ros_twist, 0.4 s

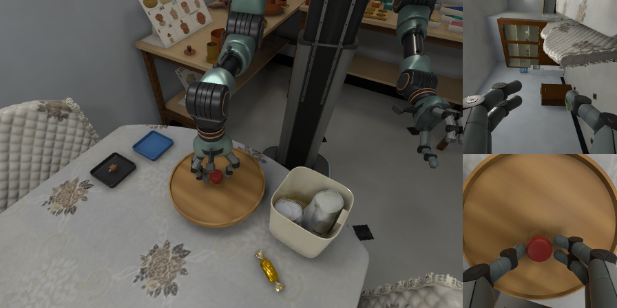R 513 -255 83, 0 0 -100, 28 -96 0, 38, tips 0 -28 146, 12 27 147, -12 27 147. L 420 240 210, 100 6 -3, -3 0 -100, 61, tips 0 45 146, 12 -33 147, -12 -32 147. Base. Camera 888 -110 611, -64 -17 -75, -25 97 -1

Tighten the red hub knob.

right_twist: {linear: {x: 0.000, y: 0.000, z: 0.000}, angular: {x: 0.00, y: 0.00, z: 2.06}}
right_gripper: {position: 0.037}
right_thumb: {thumb_x: 0.000, thumb_y: 0.000, thumb_z: 0.000}
right_index: {index_x: 0.000, index_y: 0.000, index_z: 0.000}
right_middle: {middle_x: 0.000, middle_y: 0.000, middle_z: 0.000}
left_twist: {linear: {x: 0.000, y: 0.000, z: 0.000}, angular: {x: 0.00, y: 0.00, z: 0.00}}
left_gripper: {position: 0.060}
left_thumb: {thumb_x: 0.000, thumb_y: 0.000, thumb_z: 0.000}
left_index: {index_x: 0.000, index_y: 0.000, index_z: 0.000}
left_middle: {middle_x: 0.000, middle_y: 0.000, middle_z: 0.000}
cmd_vel: {linear: {x: 0.000, y: 0.000}, angular: {z: 0.000}}
